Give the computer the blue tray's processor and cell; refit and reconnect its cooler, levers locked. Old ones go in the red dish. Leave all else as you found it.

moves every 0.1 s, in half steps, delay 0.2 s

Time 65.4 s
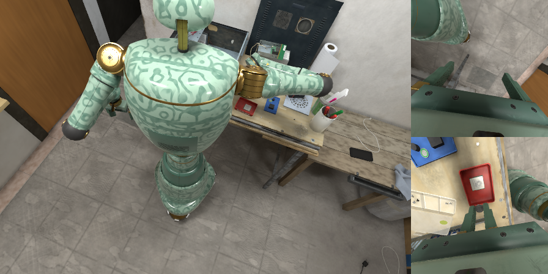C561 R570742445500600499457499410018e627669404 L402780430500600500401500515110e389702363

R499528498
hold
hold
hold
hold
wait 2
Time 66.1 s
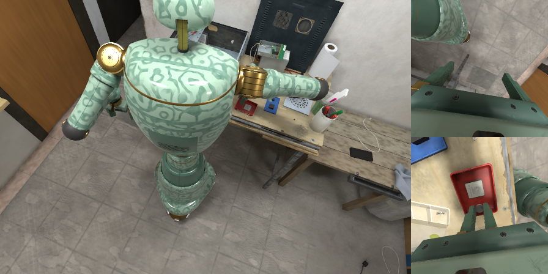C561 R571752444500600500456500410018e626674404 L402780430500600500401500515110e389703363

hold
R499518503500502500500
R499536506501504502500
R498538504
R499528503500502500500
R500516500
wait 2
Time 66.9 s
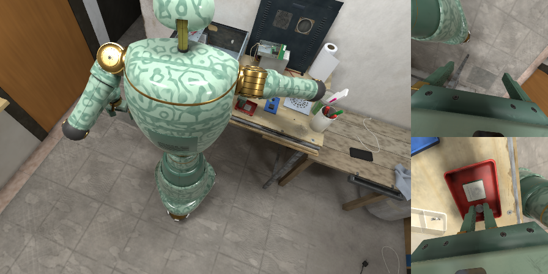C561 R570760445500600500454500411018e624678405 L403780430500600500401500515110e389703363

R500502500500500500515
R500502500500500500509
hold
hold
R502490499
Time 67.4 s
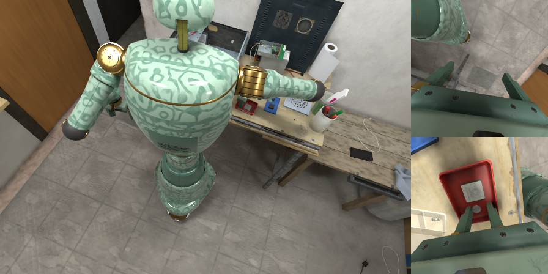C561 R570760445500600500454500411029e624678405 L402780430500600500401500515110e389703363

R502468499
R506454501
R517454503500498500500
R540466509498494501503
R566482515500490500500
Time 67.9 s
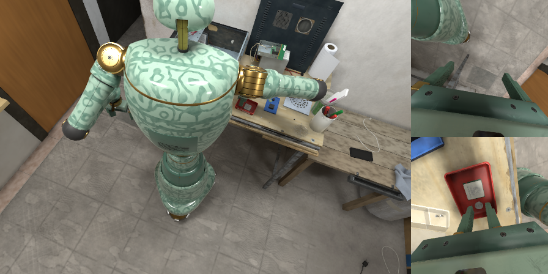C561 R571754445500600500454500411027e625676404 L402780430500600500401500515110e389703363

R587496518500486500500
R602500522500484500500
R609502525500484500500
R609500525500484500500
R600500521500486500500
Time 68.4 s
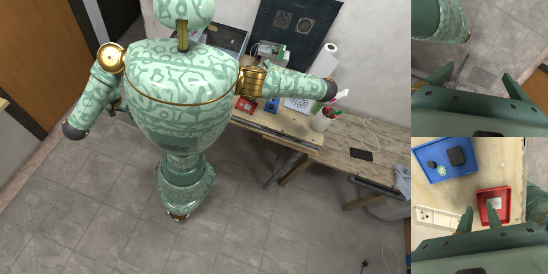C561 R590750449500600500463500407030e629667396 L402780430500600500401500515110e389703363

R580502518500488500500
R555508513502492499500
R531516506502496499500
R513516501
hold
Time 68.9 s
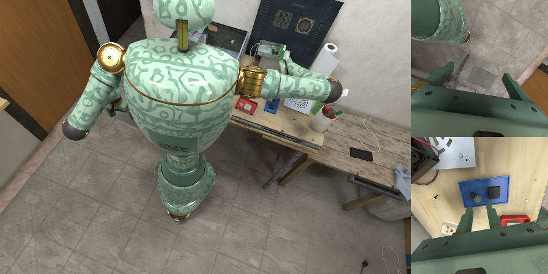C561 R613751455499600500475500403030e629663393 L403780430500600500401500515110e389702363

hold
hold
hold
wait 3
R493512500500500500494
R488524501
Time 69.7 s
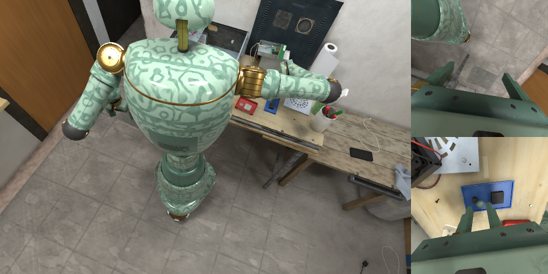C561 R615753455500600500475500403030e629664393 L402780430500600500401500515110e389703363

R491528501e499506516
R496524501e499504516
R498518501e498506508
R499516498
R500510500
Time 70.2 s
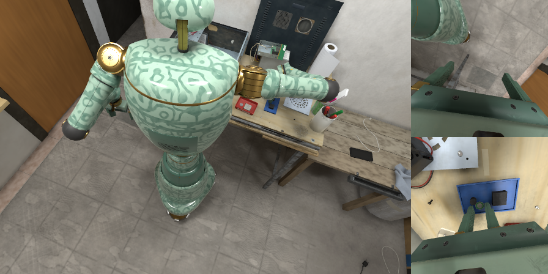C561 R613759455500600500475500403024e629666396 L402780430500600500401500515110e389703363

R500506500500498500476
hold
hold
hold
hold
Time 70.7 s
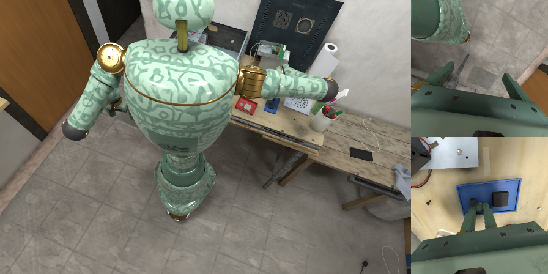C561 R613760455500600501476501403018e629666396 L402781430500600500401500515110e389703363

hold
R501484497
R501466497
R500470500
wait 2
R500500500
R498496501
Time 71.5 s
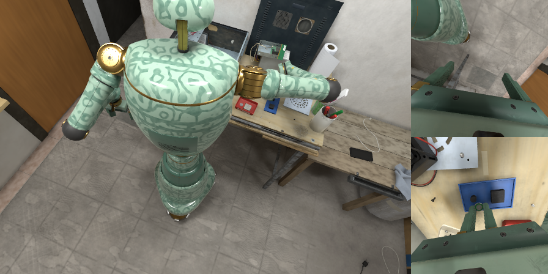C561 R613755455500600500476500403018e629664394 L402780430500600500401500515110e389703363

R488482511
R475466524
R460448540499502498500
R449432552
R440424558
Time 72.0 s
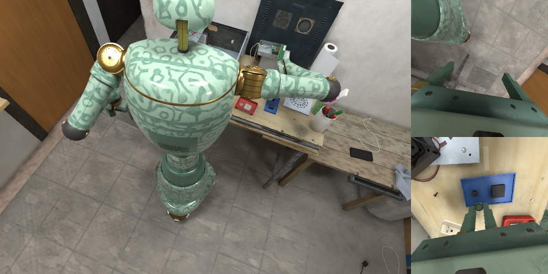C561 R611751458500600500476500403018e629664396 L402780430500600500401500515110e389703363

R437420560
R437420560498502501500
R437422563
R434428567
R429436570500502500500
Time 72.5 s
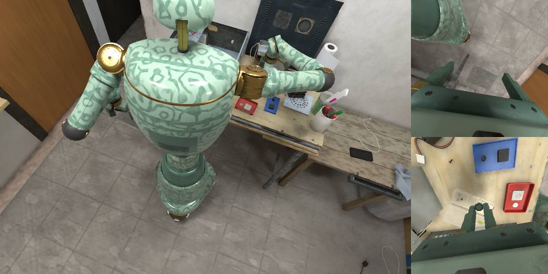C561 R595731473500600500474500403018e627665409 L402780430500600500401500515110e389703363

R425448574
R420458577502502499500
R416472579
R415482581501502502500
R416492582501504502500
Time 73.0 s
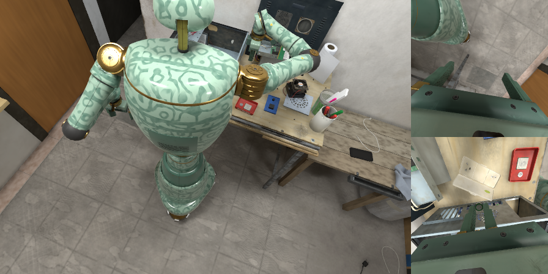C561 R575716492500600499473499404018e616663433 L402780430500600499401500515110e389703363

R417500584
R416514582502502499500
R419528580503504501500
R428552571
R440574561503502501500
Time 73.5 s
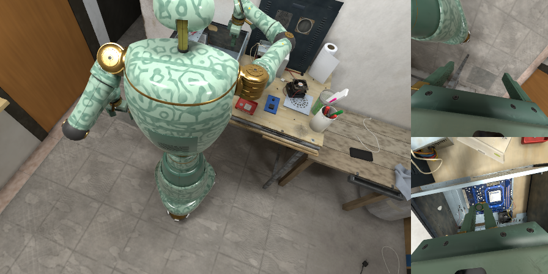C561 R552714514500600498470498405018e593662455 L402780430500600500401500515110e389703363

R456596545
R470608530504502499500
R480610521
R485604517503502501500
R492584510
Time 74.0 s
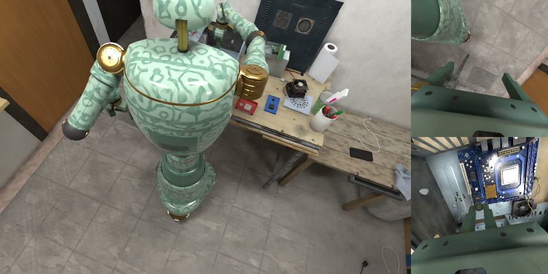C561 R537735528500600499468499405018e567672464 L402781430500600499401500515110e389703363

R499558506
R504532502
hold
R502502499
hold
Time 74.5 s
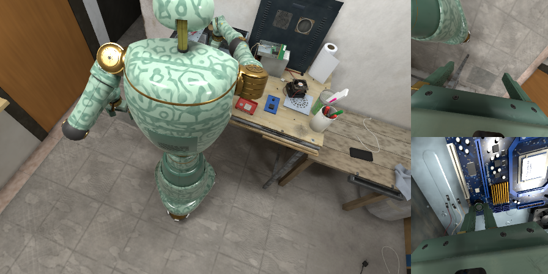C561 R535754531500600500467500406018e551679463 L402780430500600499401500515110e389703363

hold
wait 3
R502500499
hold
hold
hold
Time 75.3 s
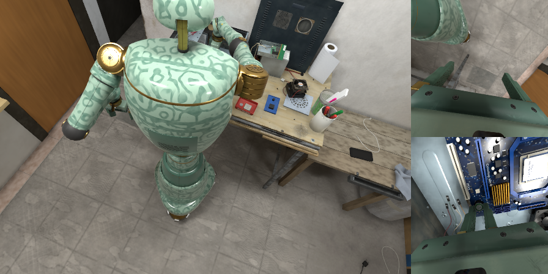C561 R535754531500600500467500406018e551679463 L402780430500600500401500515110e389703363

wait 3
R499504498
R499510498500502500500
R499508498
hold
hold
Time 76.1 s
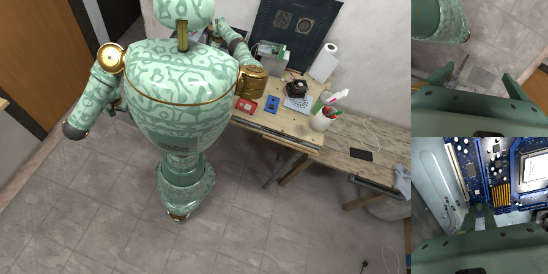C561 R535755531500600500466500406018e551680463 L402780430500600500401500515110e389703363

R500502500500500500515
R500500500500500500507
hold
R503492498
R508486497500500500483
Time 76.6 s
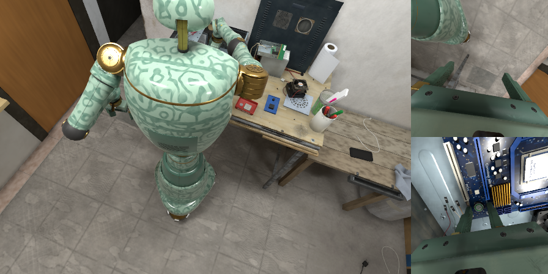C561 R535756531500600500466500406025e550680463 L402780430500600500401500515110e389703363

R506488498
R502496499
R500504500
R500508500
R501510497
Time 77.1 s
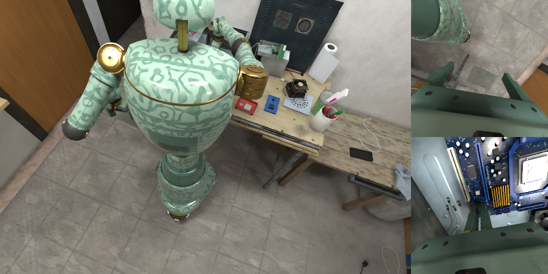C561 R536754530500600500466500406006e554679463 L402780430500600500401500515110e389703363

R501508497
R500506500
R500506500
hold
hold
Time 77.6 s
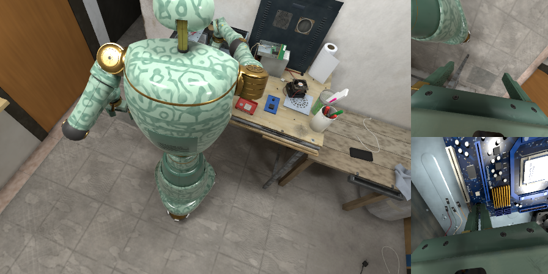C561 R536755530500600500466500406006e551680463 L402780430500600500401500515110e389703363

R502484496503490498500
R504460492505476497500
R509430484508462494500
R506410474510450490540
R496408459512438489540
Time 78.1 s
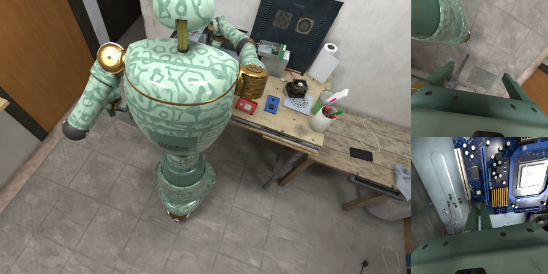C561 R536750529502600503478503403006e560679463 L402781430500600499401500515110e389703363

R487416449512430489540
R480424443513426487539
R479430441513426487500
R476432441514426488500
R472434442514426488500
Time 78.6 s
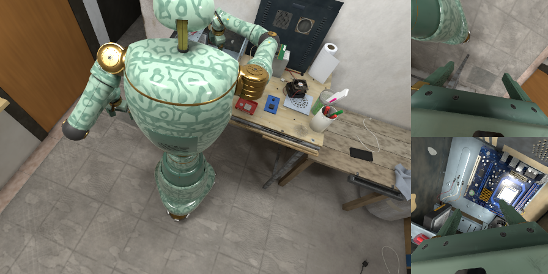C561 R533727518506598519538515409086e582668460 L402780430500600499401500515110e389703363

R466440443513426487500
R458446446513428487500
R446452450513426487500
R434460453514426488500
R419472456514426488500
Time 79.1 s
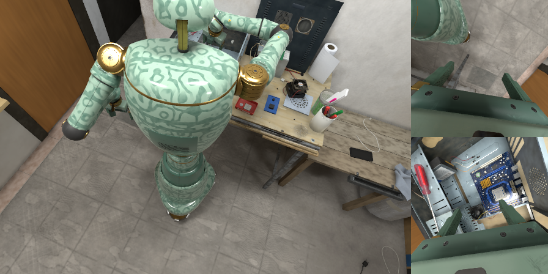C561 R524711503499594534588517456086e591656457 L402780430500600499401500515110e389703363

R411480459514428488500
R403486462514428488500
R405490464512430489500
R416494470510442490500
R434498478510456493500
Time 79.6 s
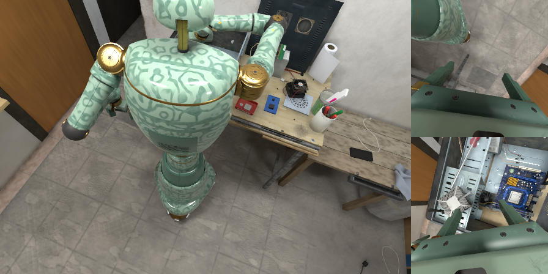C561 R501705492484590541597507523086e583649461 L402780430500600499401500515110e389703363

R457510493505472497500
R478520503502486499500
R492516506
hold
hold
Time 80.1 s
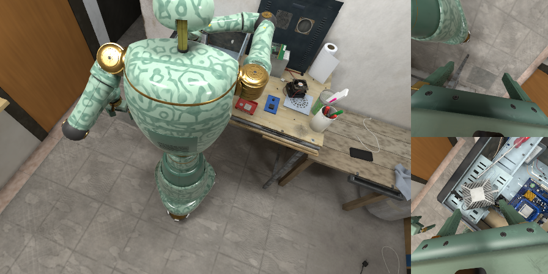C561 R488707488477589540586500551086e572649465 L402780430500600500401500515110e389703363

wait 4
R496518508
R490536517
R489540520
R490532517
R495520506
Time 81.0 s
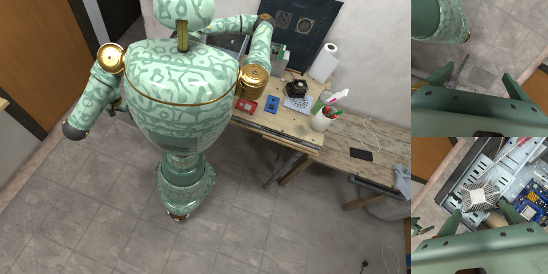C561 R487713491476589540586500551086e570653465 L402780430500600500401500515110e389703363

hold
hold
R500498500501500502460
R500498500501500502460
R500500500500500500460
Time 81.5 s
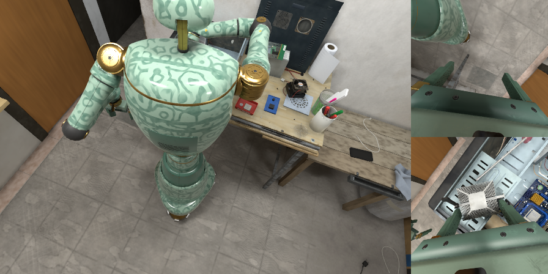C561 R486716492476588540586500551086e569655465 L402780430500600500401500515110e389703363

R500500500500500500490
R500500500500500500490
R500500500500500500490
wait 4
R500478500
R500460500
R500468500
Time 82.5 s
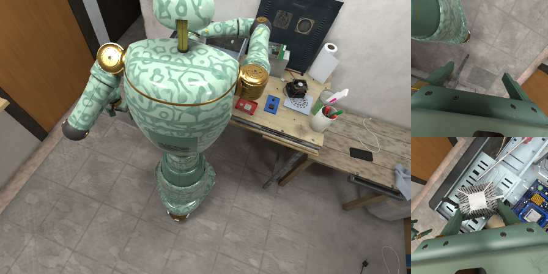C561 R485716493476588540586500551075e570655465 L402780430500600500401500515110e389703363

R502486499
hold
R500498500
hold
hold
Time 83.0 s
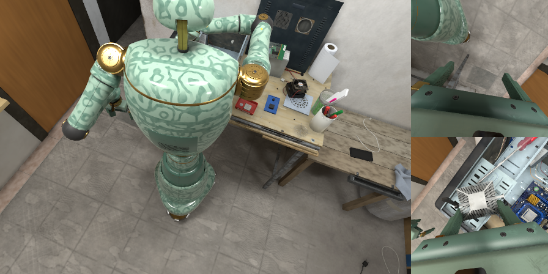C561 R486711493476588540586500551075e570652465 L402780430500600499401500515110e389703363

hold
R499498498
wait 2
R500498500
hold
R512498499500506500500
R533496499500514500500
R562494499500524500500
R590494496500534500500
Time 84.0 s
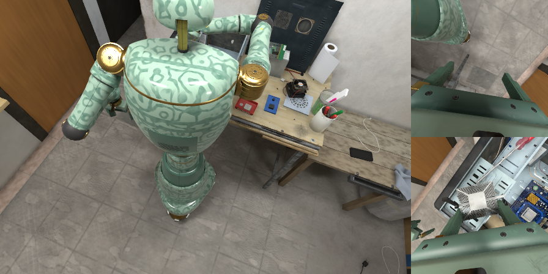C561 R487710493477588541588500548075e570652465 L402781430500600499401500515110e389703363

R610500497500544500500
R620508498502550499500
R616526500502552499500
R603552505500550500500
R584580510499546498500
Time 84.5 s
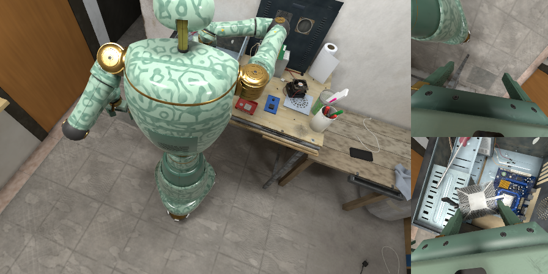C561 R513711493493588547599500513075e586650460 L402780430500600500401500515110e389703363

R568598514499542498500e508536494
R555604513500538500500e494526502
R547598512502532499500e486530505
R535582508502524499500e489536502
R518566502
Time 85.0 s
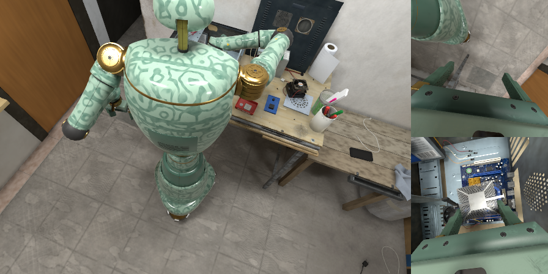C561 R533735496512588545597500474075e592659456 L402780430500600499401500515110e389703363

R504542499
R499516498500500500500
hold
hold
hold
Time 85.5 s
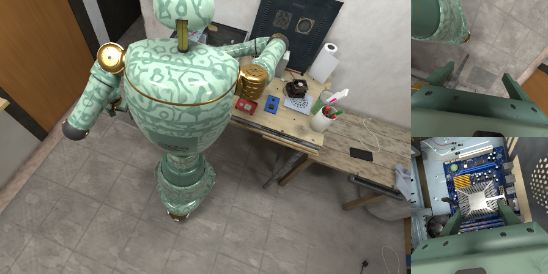C561 R537747497516588544594500467075e591666456 L402780430500600500401500515110e389703363

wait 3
R499508498
R497516499
R500516500
R502512499
hold
hold
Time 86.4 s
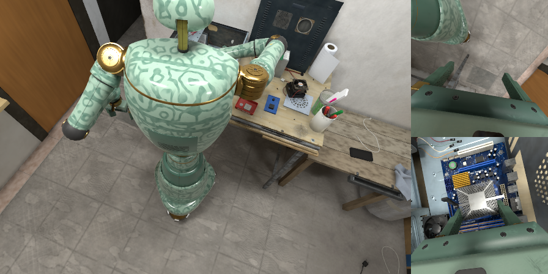C561 R536750497516588544594500467075e590668456 L402780430500600499401500515110e389703363

hold
R502504499500500500514
R502504499500500500510
hold
hold
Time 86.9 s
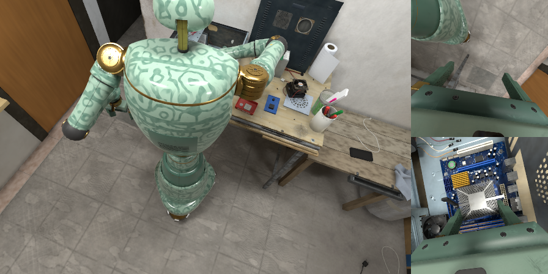C561 R537751496515588544594500467087e590669456 L402781430500600500401500515110e389703363

hold
hold
R496480491
R495458482494500502500
R498452489476500507500
R503456501456500513500
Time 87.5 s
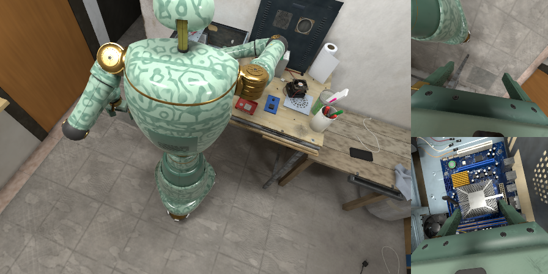C561 R536748495515589544594500467085e590668456 L402780430500600499401500515110e389703363

R506458515443500520500
R506460527443500522500
R511472544461500517500
R516488555484500509500
R515510543495500503500
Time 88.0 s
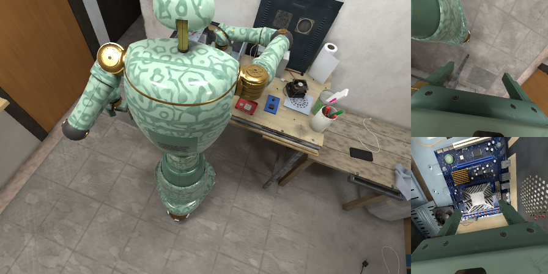C561 R538737499502600504594499467085e593661456 L402780430500600500401500515110e389703363

R509524520
R499520491
R489514466
R481524445
R479538437
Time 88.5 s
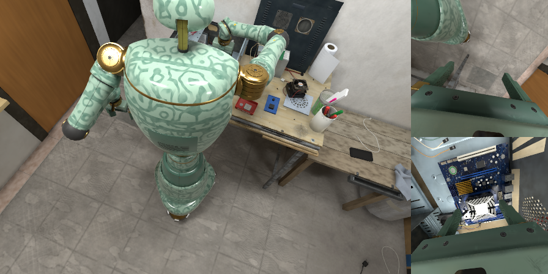C561 R540738505499600501594502466085e590662457 L403780430500600500401500515110e389703363

R486548451498500494500
R492542474
R496522483
hold
hold
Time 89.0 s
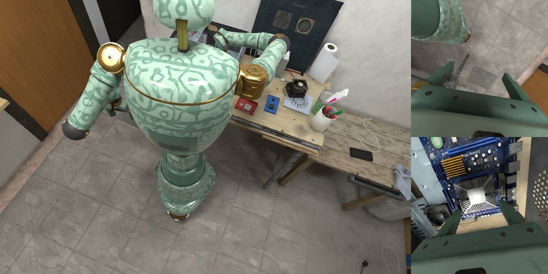C561 R536747493500600500594500467085e592666455 L402781430500600499401500515110e389703363

hold
hold
hold
R499476498
R499454498500498500500
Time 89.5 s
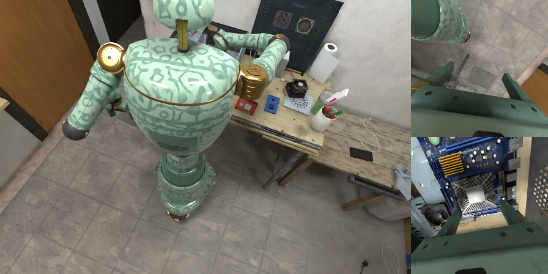C561 R536747493500600500594500467085e592667455 L402780430500600499401500515110e389703363

R494448502506484501500
R488452504511466505500
R482466502516450509500
R478480503521438510497e518480490
R476490504521434510507e513490491
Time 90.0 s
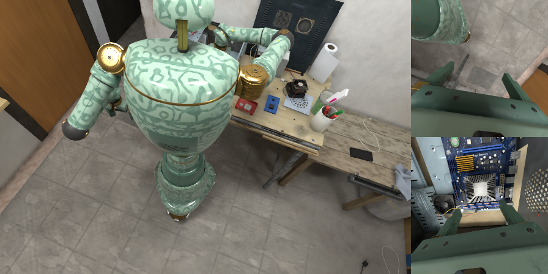C561 R534736493497600506599504484085e594660455 L402780430500600499401500515110e389703363

R475494503521434510500e516498489
R474496501522434511500
R474498501522434511500
R472498502522434511500
R471502500522434511500
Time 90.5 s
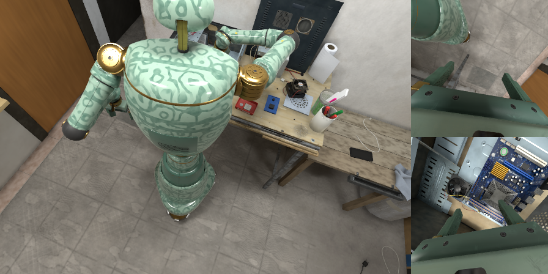C561 R527733494480596519589509545082e598658452 L402781430500600500401500515110e389703363

R468508500521436510500
R468514503521440510500
R466532507516454509500
R467546508509474506500
R472548509504490502500
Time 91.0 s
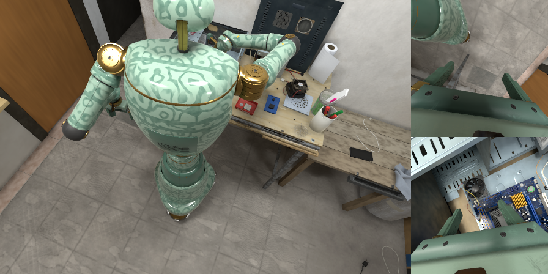C561 R519736494460589520548502588082e600662450 L402780430500600500401500515110e389703363

R480540509
R489524505
R496508501500500500500
hold
hold
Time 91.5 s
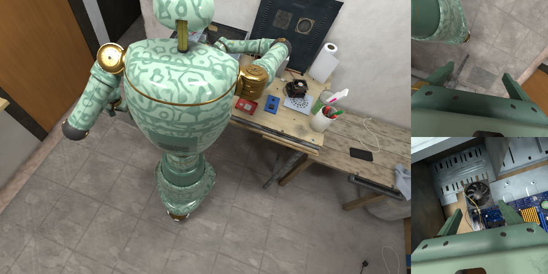C561 R513746496457588519541500591082e594669453 L402780430500600500401500515110e389703363

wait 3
R492520503
R483540507e474520511
R480544509
R482534510
R489520502
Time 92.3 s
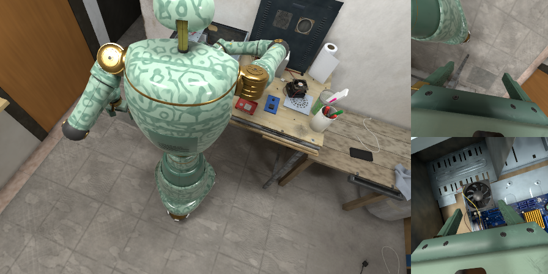C561 R511750497457588519541500591082e592672454 L402780430500600500401500515110e389703363

hold
hold
R500500500500500500460
R500500500500500500460
R500500500500500500460
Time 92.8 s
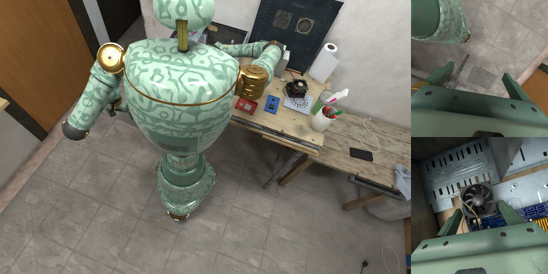C561 R509755498457588519541500591077e588675455 L402780430500600500401500515110e389703363

R500500500500500500490
R500500500500500500490
R500498500500500500490
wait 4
R500486500
R500474500
R502468499
R502472499
